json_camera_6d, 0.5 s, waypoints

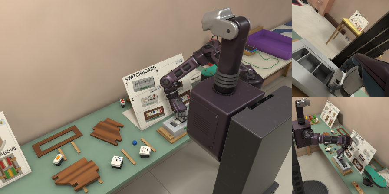R 178 102 1270, 3 80 60, 61 46 -64, 27, tips 12 12 104, 13 64 105, 5 37 53, -9 36 47, -18 35 43. Base. Camera 1713, -2 -80 -60
{"arm": {"position": [0.178, 0.102, 1.270], "rotation": [0.789, -0.387, 0.478, 0.614, 0.463, -0.639], "gripper": 0.027, "thumb": [0.012, 0.012, 0.104], "index": [0.013, 0.064, 0.105], "middle": [0.005, 0.037, 0.053], "ring": [-0.009, 0.036, 0.047], "little": [-0.018, 0.035, 0.043]}, "base": [0.000, 0.000, 0.000]}

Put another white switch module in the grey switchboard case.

{"arm": {"position": [0.179, 0.110, 1.276], "rotation": [0.783, -0.390, 0.484, 0.621, 0.460, -0.634], "gripper": 0.034, "thumb": [0.012, 0.006, 0.104], "index": [0.013, 0.070, 0.105], "middle": [0.005, 0.038, 0.053], "ring": [-0.008, 0.035, 0.047], "little": [-0.018, 0.035, 0.043]}, "base": [0.000, 0.000, 0.000]}
